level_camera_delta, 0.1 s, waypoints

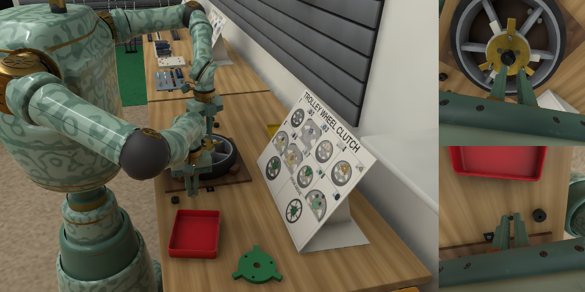R -86 643 823, -1 100 0, -97 -1 -25, 8. L -52 562 1031, 0 100 1, 82 0 57, 17. Base. Camera 679, -1 51 86, 100 1 0

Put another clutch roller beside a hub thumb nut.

R499514501500502500492 L500511489499488500500 B500500499
